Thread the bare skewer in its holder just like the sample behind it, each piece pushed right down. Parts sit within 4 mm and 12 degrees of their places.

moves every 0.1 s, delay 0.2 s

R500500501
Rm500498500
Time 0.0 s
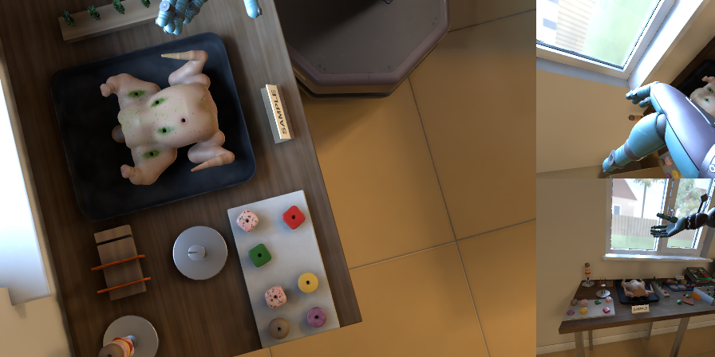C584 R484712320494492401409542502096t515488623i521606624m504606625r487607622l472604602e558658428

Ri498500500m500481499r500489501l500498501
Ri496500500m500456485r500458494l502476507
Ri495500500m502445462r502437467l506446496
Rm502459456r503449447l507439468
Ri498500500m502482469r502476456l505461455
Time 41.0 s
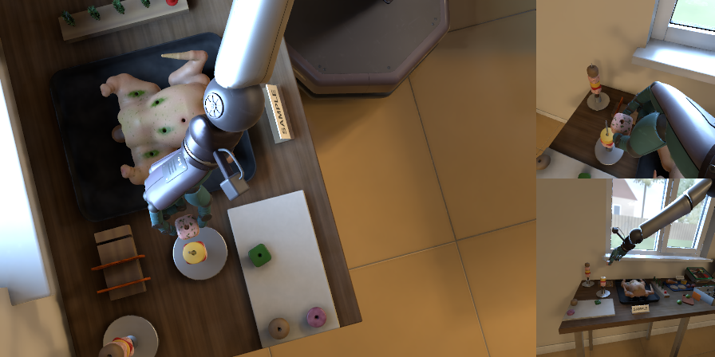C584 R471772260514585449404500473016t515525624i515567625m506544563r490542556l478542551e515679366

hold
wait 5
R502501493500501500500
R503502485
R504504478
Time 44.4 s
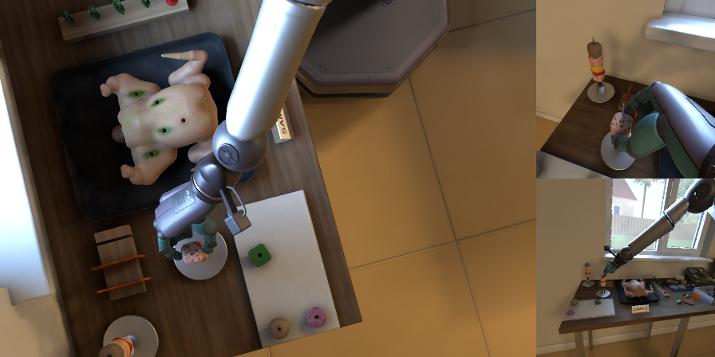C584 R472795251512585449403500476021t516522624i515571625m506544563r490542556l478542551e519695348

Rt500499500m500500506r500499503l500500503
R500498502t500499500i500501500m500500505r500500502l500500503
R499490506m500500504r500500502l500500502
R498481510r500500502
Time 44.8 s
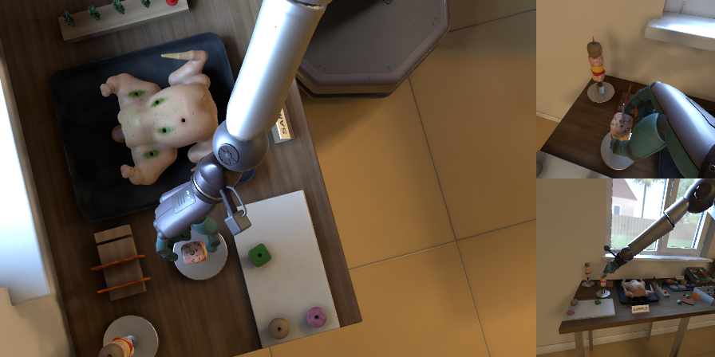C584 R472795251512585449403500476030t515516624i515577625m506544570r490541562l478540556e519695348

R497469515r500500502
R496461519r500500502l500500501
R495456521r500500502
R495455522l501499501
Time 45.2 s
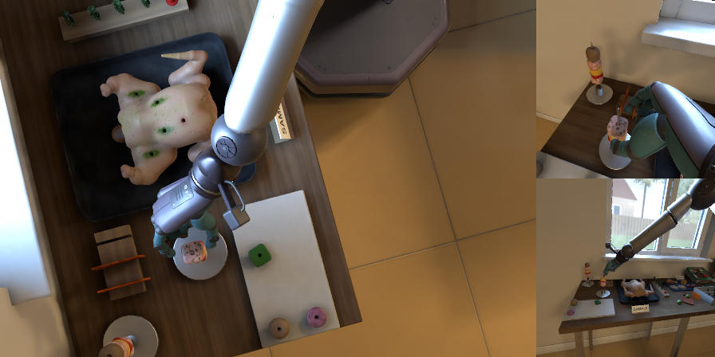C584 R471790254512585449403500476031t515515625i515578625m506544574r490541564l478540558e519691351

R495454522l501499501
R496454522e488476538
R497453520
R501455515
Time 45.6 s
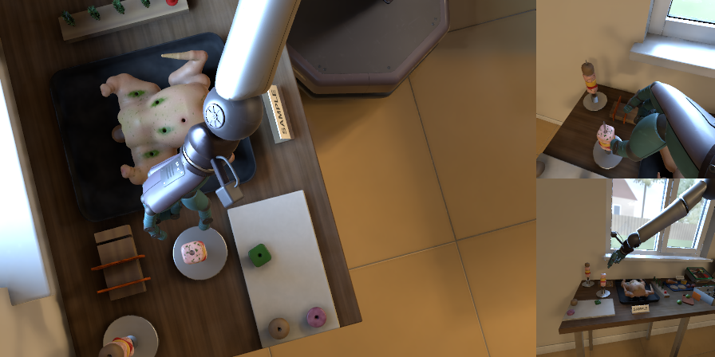C584 R470775260512585449403500476031t515515625i515578625m506544574r490540566l479539559e517681363

R514464499499498499500
R527476481499497499500
R537491465498496499500
R541505457498495499500
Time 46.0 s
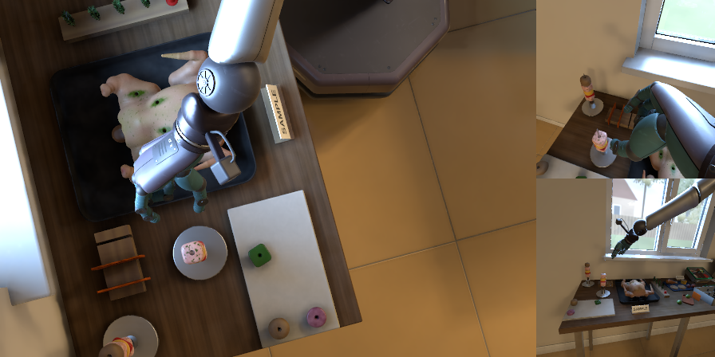C584 R470761265512585449403500476031t515515625i515578625m506544574r490540566l479539560e515674373

R540519456497495499500e508521466
R537529458497495499500e508525462
R532539463497496500500e510529460
R528545465497496500500e512532460
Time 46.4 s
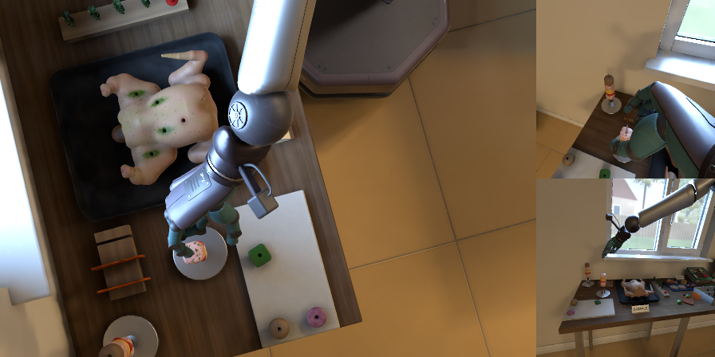C584 R483760251516584448404500471031t515515625i515578625m506544574r490540566l479539560e517678366

R525550468498496500500
R523552469498496499500
R523552470498496499500
R523552470497496499500
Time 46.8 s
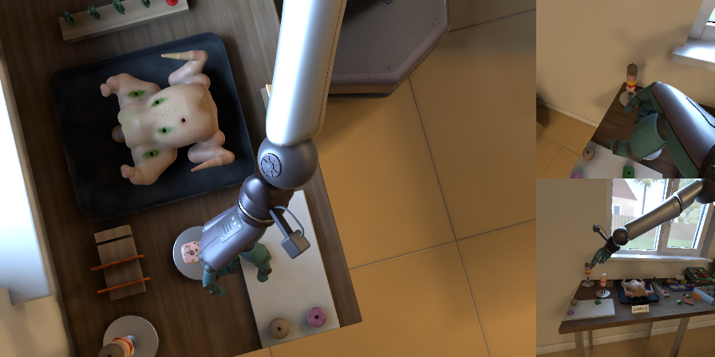C584 R492773240519582446406500467031t515515625i515578625m506544574r490540566l479539560e520688353

R522553470497496499500
R521553472497497499500
R517551478498497499500e512549474
R512547484498497500500e511544480
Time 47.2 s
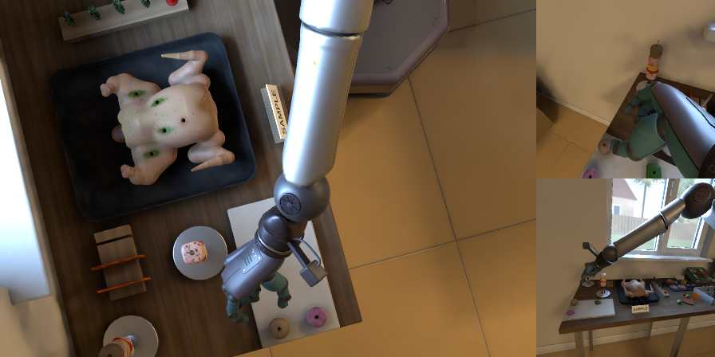C584 R500793227523581445408500462031t515515625i515578625m506544574r490540566l479539560e525702341

R507538492498497500500e509535485
R503528497
R501515500
R501506501
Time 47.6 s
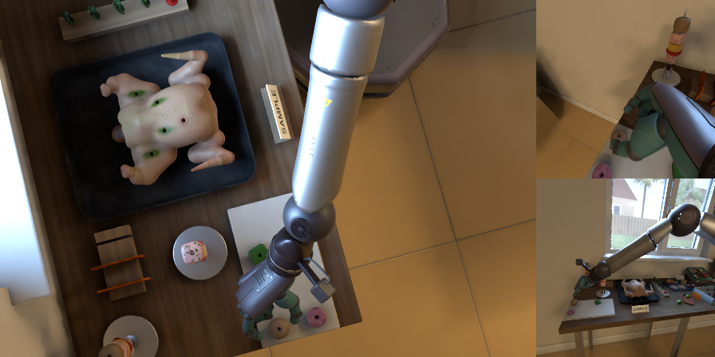C584 R505810221526579445409500458031t515515625i515578625m506544574r490540566l479539560e529717333

hold
hold
hold
R500506502
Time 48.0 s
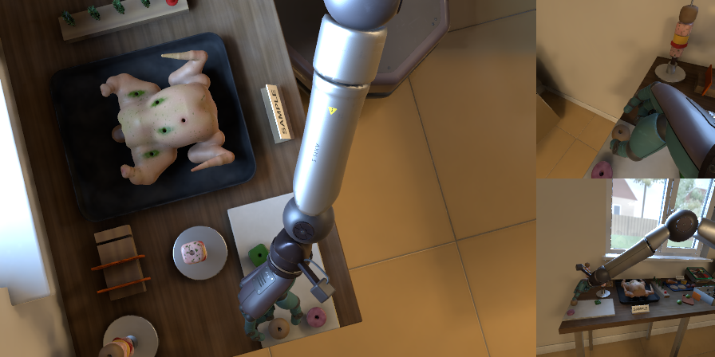C584 R506814220526579444410500457031t515515625i515578625m506544574r490540566l479539560e531721332

R500513501
R501520501
R501520500
R501518500
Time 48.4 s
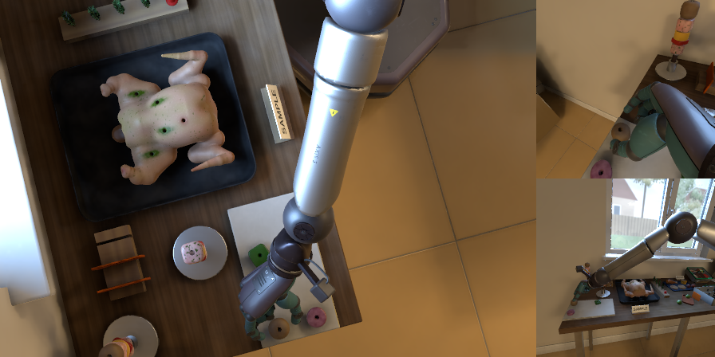C584 R506817220526579445409500457031t515515625i515578625m506544574r490540566l479539560e531722331

R501515500
R501512501
R501509501
R501505501
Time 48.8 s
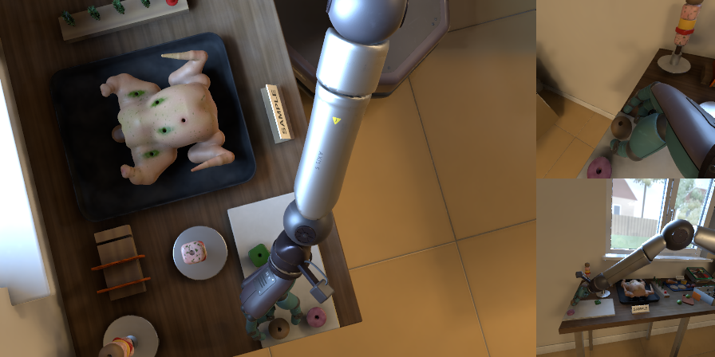C584 R506823219526579445409500457031t515515625i515578625m506544574r490540566l479539560e533728329

hold
hold
hold
hold
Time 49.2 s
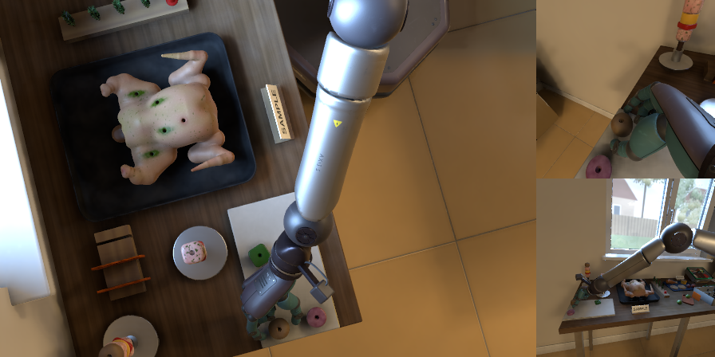C584 R506825219526579444409500458031t515515625i515578625m506544574r490540566l479539560e533730329

hold
hold
R499498503
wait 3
Rt500505500i500495500
hold
Rt500505500
Rt500505500i500496500
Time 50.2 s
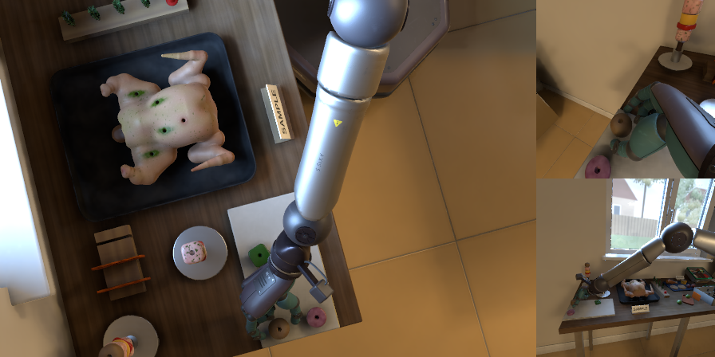C584 R506825219526579444409500457030t515516625i515577625m506544574r490540566l479539560e533730329

Rt500504500i500496500
Rt500504500i500496500
Rt500505500i500496500
Rt500503499i500497499
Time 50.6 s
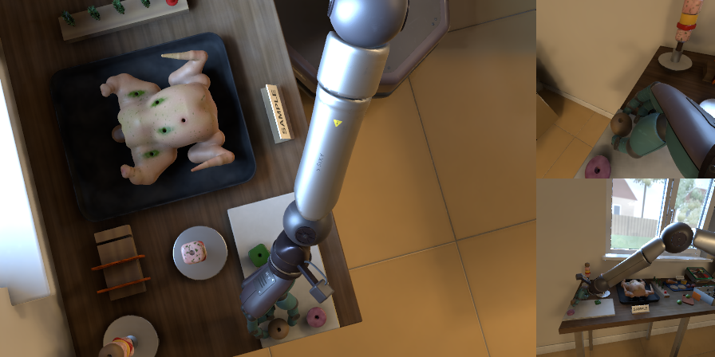C584 R506825219526579444409500458021t515522625i515572625m506544574r490540566l479539560e533730329

Rt501507498i501493498m500500498r500500498l500500498
Rt501511497i502489497m500500497r500500497
R501497502i501490498m500500497l501500497
R501488502i501490498m500500497r500500497
R501477502m500500497r500500497l501501497
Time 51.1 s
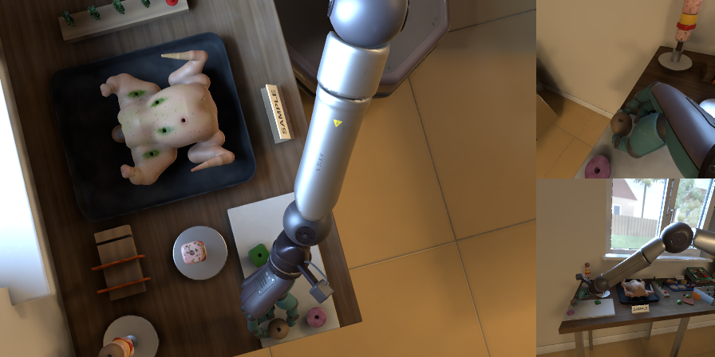C584 R506825219526579444409500458018t515524624i516570625m506544572r490540564l479539558e533730329

R499462503m500500497
R497452506m500500497r500500497l500500498
R491446514m500500497l500500498
R485446522500501500500m500500497r500501497l500500498e487451520
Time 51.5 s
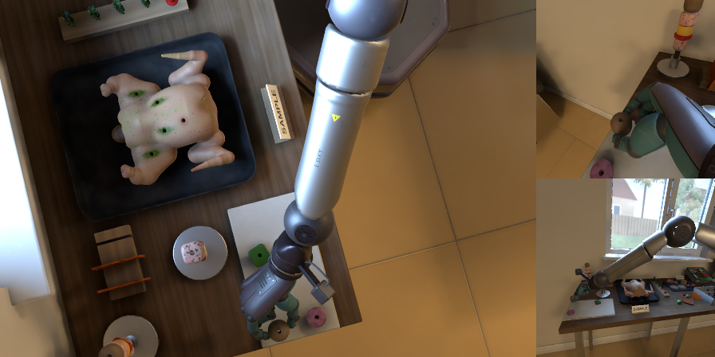C584 R506817219526579444409500458018t515524624i515570625m506544568r490540561l479540555e532725330

R478447531500502500500e489448524
R473449537500502500500m500501497r499501498l500501498e490449527
R470451541500502500500e489451531
R469452542500502500500
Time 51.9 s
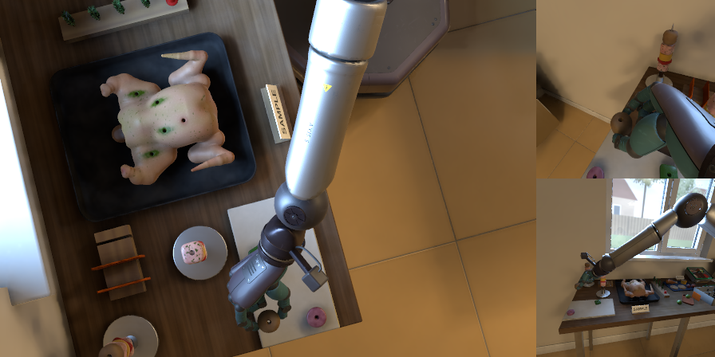C584 R501799226525579444409500459018t515524624i515570625m506544565r491541558l479540553e529709336

R468453542500502500500r500501499l500501499
R468454542500502500500
R465459544500502500500
R462465545500503500500
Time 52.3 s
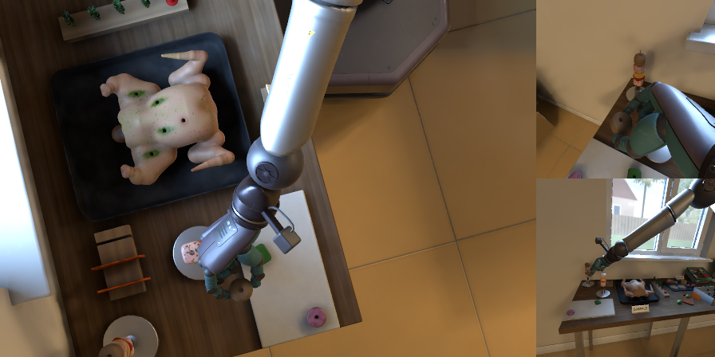C584 R490783239523579443408499461018t515524624i515570625m506545563r490542556l478541551e526692347

R461476543
R463486539500502500500
R469495531
R477500522500501499500
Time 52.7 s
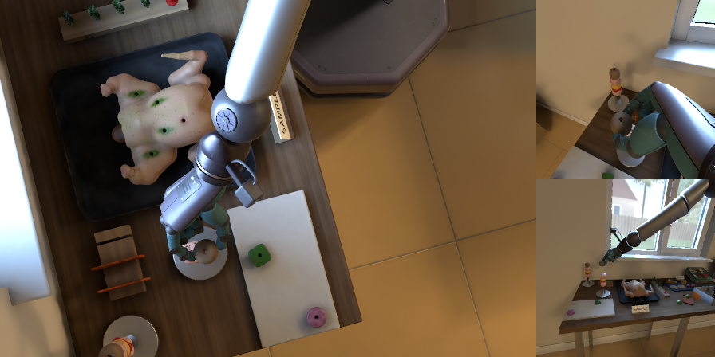C584 R477772254521579442407499464018t515524624i515570625m506545563r490542556l478542551e519681361

R486502514
R493501507500501500500
hold
hold
